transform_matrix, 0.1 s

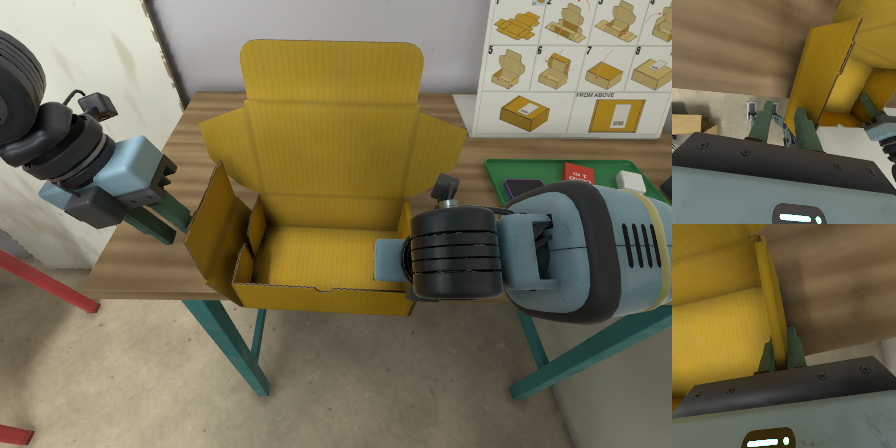R 466 -104 847, 50 -2 -87, -4 -100 0, 9. L 457 195 941, 8 -33 -94, -3 -95 33, 31. Base. Head 0 50. Camera 208 0 1251, 64 0 -77, 0 -100 0
right matrix: 0.865 -0.039 0.501 0.466 -0.032 -0.999 -0.021 -0.104 0.501 0.002 -0.865 0.847; gripper: 0.009
left matrix: 0.996 -0.028 0.085 0.457 0.001 -0.945 -0.326 0.195 0.089 0.325 -0.941 0.941; gripper: 0.031
base: 0.000 0.000 0.000
head: -0.001 0.873

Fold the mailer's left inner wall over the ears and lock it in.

right matrix: 0.865 -0.021 0.501 0.466 -0.018 -1.000 -0.009 -0.103 0.501 -0.001 -0.865 0.841; gripper: 0.007
left matrix: 0.991 -0.031 0.129 0.469 -0.002 -0.976 -0.217 0.161 0.132 0.215 -0.968 0.946; gripper: 0.048
head: -0.002 0.873
